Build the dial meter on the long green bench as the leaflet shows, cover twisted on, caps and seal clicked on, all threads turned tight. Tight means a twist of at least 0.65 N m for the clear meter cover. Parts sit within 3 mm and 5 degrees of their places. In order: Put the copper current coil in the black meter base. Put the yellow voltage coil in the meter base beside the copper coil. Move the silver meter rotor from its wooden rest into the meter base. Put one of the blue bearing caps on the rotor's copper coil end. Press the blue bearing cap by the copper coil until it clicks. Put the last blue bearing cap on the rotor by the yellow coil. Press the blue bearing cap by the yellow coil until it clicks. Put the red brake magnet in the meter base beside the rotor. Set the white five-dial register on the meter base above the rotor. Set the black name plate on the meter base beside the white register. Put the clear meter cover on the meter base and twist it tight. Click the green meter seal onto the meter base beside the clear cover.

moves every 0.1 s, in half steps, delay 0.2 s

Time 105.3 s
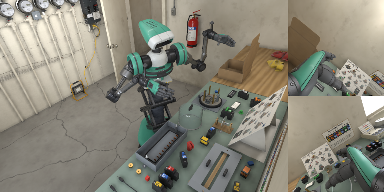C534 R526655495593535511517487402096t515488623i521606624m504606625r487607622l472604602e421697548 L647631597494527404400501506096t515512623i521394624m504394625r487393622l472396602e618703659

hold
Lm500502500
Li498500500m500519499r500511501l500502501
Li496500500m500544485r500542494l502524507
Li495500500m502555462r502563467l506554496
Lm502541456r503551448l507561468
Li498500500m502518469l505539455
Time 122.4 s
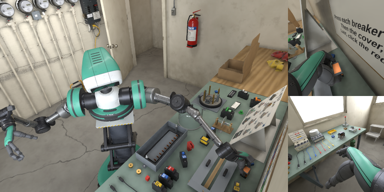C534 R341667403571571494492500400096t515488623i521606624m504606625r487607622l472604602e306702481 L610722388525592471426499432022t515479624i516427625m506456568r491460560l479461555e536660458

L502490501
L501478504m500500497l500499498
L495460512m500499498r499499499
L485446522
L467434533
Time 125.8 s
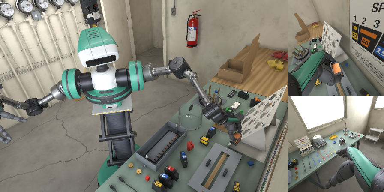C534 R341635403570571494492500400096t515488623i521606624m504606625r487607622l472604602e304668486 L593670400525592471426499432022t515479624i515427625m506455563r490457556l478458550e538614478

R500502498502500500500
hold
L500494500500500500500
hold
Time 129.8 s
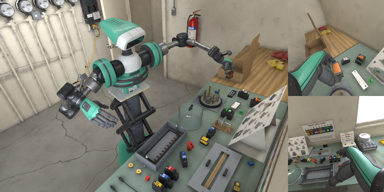C534 R449634417562570534548500412096t515488623i521606624m504606625r487607622l472604602e372663468 L640670548521592468417500445023t514479624i515427625m506455563r490457556l478458550e567624622

L448508505500566500500e451626519
L447508503500572498500e451590517
L447512503500576498500e454568514
L453510502500578498500e465546509
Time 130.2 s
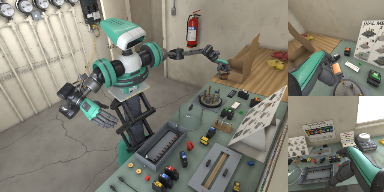C534 R449634417562571534548500412096t515488623i521606624m504606625r487607622l472604602e372663468 L629671546505592462401499486023t514479624i515427625m506455563r490457556l478458550e560656628

L457510501500578500500e477530506
L459514502500576500500e488518501
L463512501500576498500e500506498
L465512501500576498500
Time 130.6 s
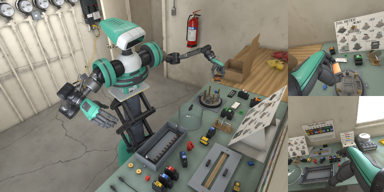C534 R449634417562571534548500412096t515488623i521606624m504606625r487607622l472604602e372664468 L619674547485592464408500539023t514479624i515427625m506455563r490457556l478458550e553667630

L469512502501578498500
L473512501502578500500
L477512500500576500500
L481512497500576500500
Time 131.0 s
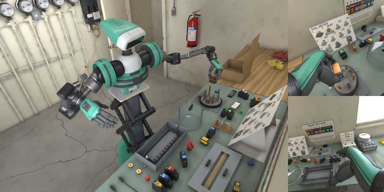C534 R449634417562571534548500412096t515488623i521606624m504606625r487607622l472604602e372664468 L612677548470592477440501580023t514479624i515427625m506455563r490457556l478458550e554667629

L483512496500576498500
L486510495500574498500
L491510496500566498500
L495508497500560498500
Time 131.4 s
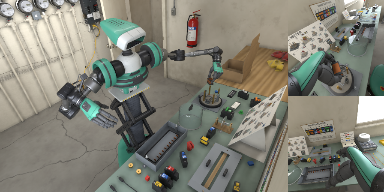C534 R449634417562571534548500412096t515488623i521606624m504606625r487607622l472604602e372664468 L607680548462593496489500599023t514479624i515427625m506455563r490457556l478458550e562658625

L497510495500558498500
L498512492500562500500e528522416
L499514490500562500500e526506421
L499514490500552498500e523494436
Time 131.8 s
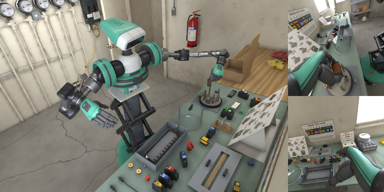C534 R449634417562571534548500412096t515488623i521606624m504606625r487607622l472604602e372664468 L607683548464593511532501595023t514479624i515427625m506455563r490457556l478458550e569654615

L500514492501538498500e514492457
L501514496501522498500e508494475
L500510498500512500500e502494491
L500506500
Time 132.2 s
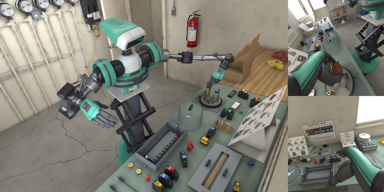C534 R449634417562571534548501412096t515488623i521606624m504606625r487607622l472604602e372664468 L607687547470593523561500579023t514479624i515427625m506455563r490457556l478458550e573654602

L500500500
hold
hold
hold
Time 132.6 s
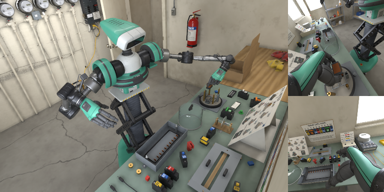C534 R449634417562571534548500412096t515488623i521606624m504606625r487607622l472604602e372664468 L607688547471593523564501577023t514479624i515427625m506455563r490457556l478458550e574654600

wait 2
L500500502
L500504502500500498500
L503514503e500494506
L503522503e500494506
L503534503e499498504
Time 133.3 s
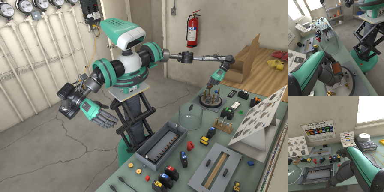C534 R449634417562571534548500412096t515488623i521606624m504606625r487607622l472604602e372664468 L607689547471593523564500577023t514479624i515427625m506455563r490457556l478458550e574654600

L503546503e496510501
L502554501500498498500
L500560500
L500556500
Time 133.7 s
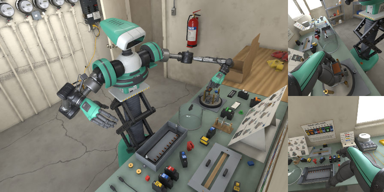C534 R449634417562571534548500412096t515488623i521606624m504606625r487607622l472604602e372664468 L608697548472593523564500577023t514479624i515427625m506455563r490457556l478458550e574654601

L500548500
L500534500
L500520500
L500508500
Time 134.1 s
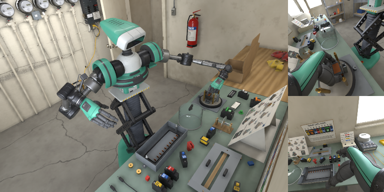C534 R449634417562571534548500412096t515488623i521606624m504606625r487607622l472604602e372664468 L608708548472593523563500578023t514479624i515427625m506455563r490457556l478458550e573658600

hold
hold
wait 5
L498500499500502502500
L498504499
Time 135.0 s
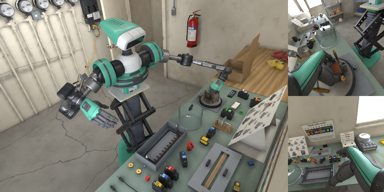C534 R449634417562571534548500412096t515488623i521606624m504606625r487607622l472604602e372664468 L608710548472593523563500578023t514479624i515427625m506455563r490457556l478458550e572659600

L500506498
L500508500502500500500
L500510500
L498510500
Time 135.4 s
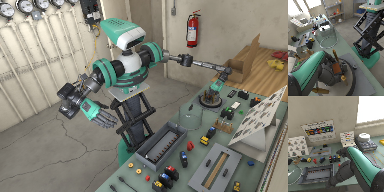C534 R449634417562571534548500412096t515488623i521606624m504606625r487607622l472604602e372664468 L608712547471593524564500577023t514479624i515427625m506455563r490457556l478458550e572659599

L500508500
hold
hold
hold
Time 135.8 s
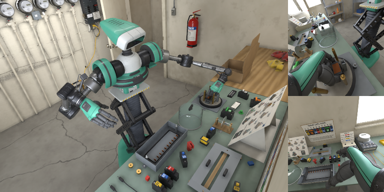C534 R449634417562571534548500412096t515488623i521606624m504606625r487607622l472604602e372664468 L608714548472593524564499577023t514479624i515427625m506455563r490457556l478458550e572660598

hold
hold
L500500500t500492499i501509499
Lt500501500i500501500
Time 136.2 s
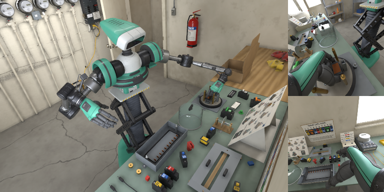C534 R449634417562571534548500412096t515488623i521606624m504606625r487607622l472604602e372664468 L608714548472593524564499577023t514479624i515427625m506455563r490457556l478458550e572660598

Li500499500
Lt500501500i500499500
Lt500501500i500498500
Lt500502500i500497500
Lt500506500i500494500m500501504r500502504l501502502
Lt501505500m500501507r500501503l501502505
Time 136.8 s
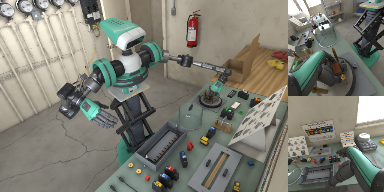C534 R449634417562571534548500412096t515488623i521606624m504606625r487607622l472604602e372664468 L608714548472593524564499577026t514481624i514425625m506455563r490457556l478458550e572660598

Lm500502507r500502507l500501504
Lm500500506l500501503
Lm500500504r500500504l500501504
Lm500499503r500500502
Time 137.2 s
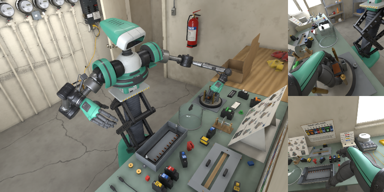C534 R449634417562571534548500412096t515488623i521606624m504606625r487607622l472604602e372664468 L608714548472593524564499577033t515486624i514419625m506457569r490458560l479460554e572660598

Lr500500502l500500503
hold
Lr500500502
L500498500i501500500r500501501l501500501
